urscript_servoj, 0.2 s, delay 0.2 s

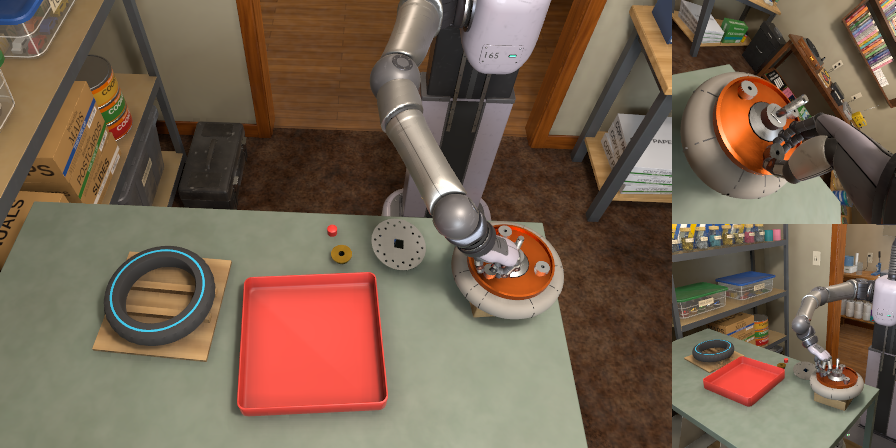R joints 94 22 75 48 -43 -70 -76, 602 -50 123, 1 -1 -100, -3 100 -1, 19, tips 15 23 105, 20 55 106, 4 54 105, -8 36 47. Torso joints 830. Base. Camera 1129 -301 984, -58 -3 -81, -5 100 0
servoj([1.6350, 0.3893, 1.3145, 0.8344, -0.7466, -1.2285, -1.3342])
rq_move(195)
set_thumb([0.015, 0.023, 0.105])
set_index([0.020, 0.055, 0.106])
set_middle([0.004, 0.054, 0.105])
set_ring([-0.008, 0.036, 0.047])
set_torso([0.830])
set_base([0.000, 0.000, 0.0000])

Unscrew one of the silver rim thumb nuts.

servoj([1.8175, 0.5649, 1.0857, 1.3116, -0.9619, -0.7034, -0.5143])
rq_move(173)
set_thumb([0.013, 0.020, 0.105])
set_index([0.020, 0.058, 0.106])
set_middle([0.004, 0.058, 0.105])
set_ring([-0.008, 0.035, 0.048])
set_base([0.000, 0.000, -0.0001])
